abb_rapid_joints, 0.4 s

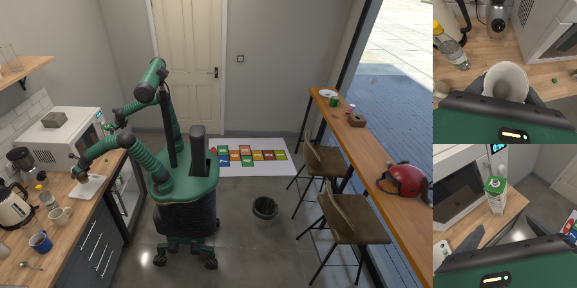R joints 2 -1 11 116 -39 48 62, 496 -253 1160, 43 -41 -80, -54 -83 14, 110. L joints 15 18 17 108 25 18 -42, 619 142 1092, 60 -22 -77, -35 -94 0, 79. Torso joints 660. Base. Camera -324 1136 2176, 4 -78 -63, -100 -6 0
T_ROB_R: MoveAbsJ [2.1,-0.8,11.1,116.1,-39.4,48.0,62.0], vmax, fine, tool0;
T_ROB_R: g_MoveTo 110.0;
T_ROB_L: MoveAbsJ [14.9,18.3,17.2,107.9,24.9,18.3,-42.0], vmax, fine, tool0;
T_ROB_L: g_MoveTo 78.6;
Set_torso [660.1];
Set_base [0.0,0.0,0.0];

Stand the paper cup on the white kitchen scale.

T_ROB_R: MoveAbsJ [-4.0,12.4,12.2,118.4,-69.6,50.1,105.6], vmax, fine, tool0;
T_ROB_L: MoveAbsJ [16.8,28.7,22.3,105.5,25.7,11.7,-48.3], vmax, fine, tool0;
T_ROB_L: g_MoveTo 77.0;
Set_base [0.0,0.1,0.0];
